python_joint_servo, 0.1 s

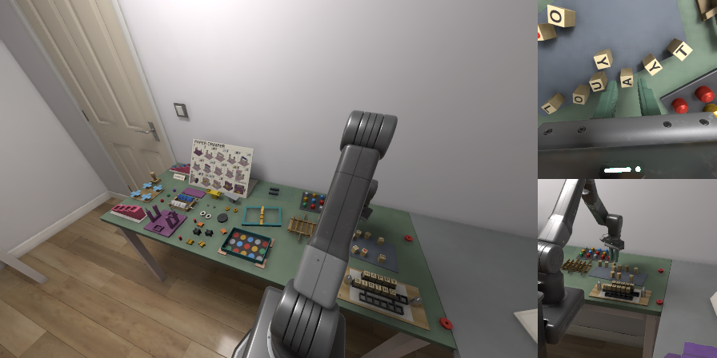R joints 10 52 83 0 45 17, 569 -153 66, 0 0 -100, 45 89 0, 27. Torso joints 475. Base. Camera -86 29 751, 75 27 -60, 34 -94 0
arm.servo_j([0.168, 0.904, 1.455, -0.001, 0.779, 0.297])
arm.gripper.move(0.027)
torso.move(0.475)
base.move(0.000, 0.000, 0.000)

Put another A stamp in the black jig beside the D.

arm.servo_j([0.168, 0.907, 1.458, 0.001, 0.772, 0.297])
